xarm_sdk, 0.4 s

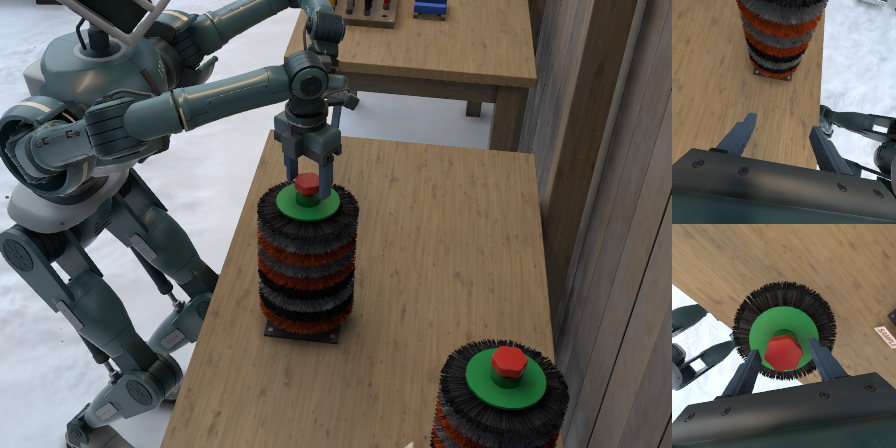R 537 -119 1063, 1 5 -100, 96 -30 0, 66. L 425 122 992, 12 -55 -83, -97 -24 1, 74. Base. Camera 1071 -1224 1932, -31 72 -62, 91 42 3
right.set_servo_cartesian([537.4, -119.4, 1063.4, -179.8, -3.1, 72.8])
right.set_gripper_position(510)
left.set_servo_cartesian([425.1, 122.2, 991.6, 179.1, -34.2, -75.6])
left.set_gripper_position(572)
base.move(0.0, 0.0, 0.0)

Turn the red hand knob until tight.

right.set_servo_cartesian([537.7, -119.1, 1062.9, -179.8, -0.1, 121.4])
left.set_servo_cartesian([424.9, 122.2, 991.3, 179.1, -34.2, -75.6])
base.move(0.2, -0.2, 0.0)
